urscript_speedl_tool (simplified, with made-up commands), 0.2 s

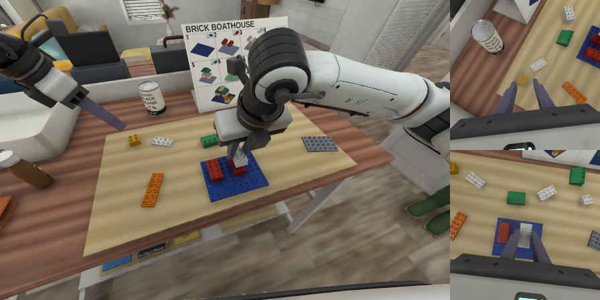R 34 323 281, -10 94 33, 96 0 30, 30. L -299 284 356, 23 92 31, 81 -1 -59, 44. Base. Camera 403, 0 75 66, 100 0 0

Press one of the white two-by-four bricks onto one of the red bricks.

right: speedl(in_tool([-0.022, -0.009, 0.043, 0.01, 0.00, -0.01]), a=5)
right: rq_move(214)
left: speedl(in_tool([0.000, 0.000, 0.000, 0.00, 0.00, 0.00]), a=5)
left: rq_move(167)
set_base([0.000, 0.000, 0.00])
